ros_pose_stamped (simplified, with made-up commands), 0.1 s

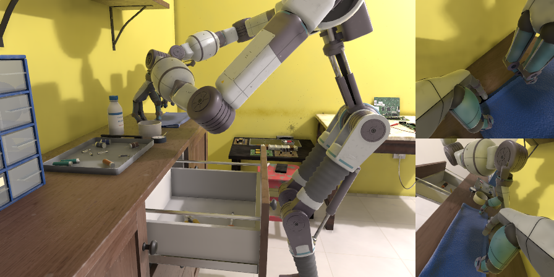R 660 -217 300, 0 3 -100, 25 97 3, 61, tips 21 18 153, 30 99 155, 5 98 154. L 690 -48 254, -26 3 -97, -96 10 26, 44, tips 21 -26 153, 30 -90 155, 5 -91 154. Camera 233 1221 520, 16 -95 -26, -99 -16 -1
right_pose: {position: {x: 0.6605, y: -0.2166, z: 0.3004}, orientation: {x: -0.128, y: -0.992, z: -0.017, w: 0.002}}
right_gripper: {position: 0.0605}
right_thumb: {thumb_x: 0.0212, thumb_y: 0.0177, thumb_z: 0.1533}
right_index: {index_x: 0.0297, index_y: 0.0987, index_z: 0.1548}
right_middle: {middle_x: 0.0055, middle_y: 0.0985, middle_z: 0.1544}
left_pose: {position: {x: 0.6895, y: -0.0480, z: 0.2536}, orientation: {x: 0.665, y: -0.736, z: -0.098, w: 0.087}}
left_gripper: {position: 0.0441}
left_thumb: {thumb_x: 0.0212, thumb_y: -0.0259, thumb_z: 0.1532}
left_index: {index_x: 0.0296, index_y: -0.0902, index_z: 0.1547}
left_middle: {middle_x: 0.0053, middle_y: -0.0908, middle_z: 0.1544}

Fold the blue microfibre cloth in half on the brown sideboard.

right_pose: {position: {x: 0.6644, y: -0.2121, z: 0.2794}, orientation: {x: -0.089, y: -0.996, z: -0.016, w: 0.002}}
right_thumb: {thumb_x: 0.0213, thumb_y: 0.0180, thumb_z: 0.1529}
right_middle: {middle_x: 0.0055, middle_y: 0.0987, middle_z: 0.1544}
left_pose: {position: {x: 0.6884, y: -0.0476, z: 0.2498}, orientation: {x: 0.664, y: -0.735, z: -0.102, w: 0.090}}
left_gripper: {position: 0.0474}
left_thumb: {thumb_x: 0.0214, thumb_y: -0.0263, thumb_z: 0.1532}
left_index: {index_x: 0.0297, index_y: -0.0957, index_z: 0.1555}
left_middle: {middle_x: 0.0052, middle_y: -0.0917, middle_z: 0.1547}
